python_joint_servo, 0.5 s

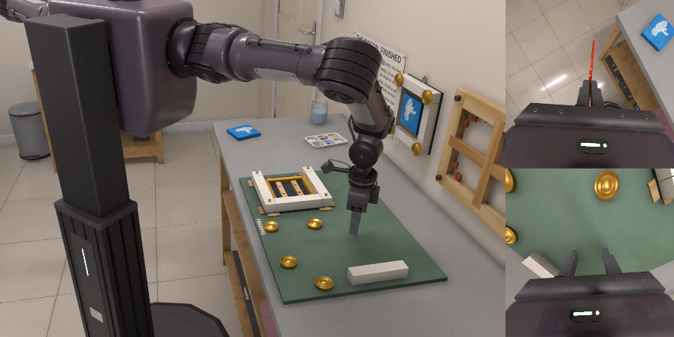R joints 57 101 -93 108 -54 -4 -9, 271 -502 70, 0 1 -100, 97 25 0, 46. L joints -30 98 16 126 -58 -21 135, 439 362 197, 41 8 -91, 18 -98 0, 3. Torso joints 762. Base. Camera -651 -784 725, 74 48 -47, 55 -84 1
right.servo_j([0.988, 1.762, -1.619, 1.883, -0.943, -0.074, -0.156])
right.gripper.move(0.046)
left.servo_j([-0.516, 1.706, 0.283, 2.199, -1.009, -0.365, 2.362])
left.gripper.move(0.003)
torso.move(0.762)
base.move(0.000, 0.000, 0.000)

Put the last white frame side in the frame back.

right.servo_j([0.913, 1.918, -1.744, 1.732, -0.751, 0.097, -0.900])
left.servo_j([-0.522, 1.713, 0.284, 2.196, -1.002, -0.363, 2.363])
left.gripper.move(0.000)
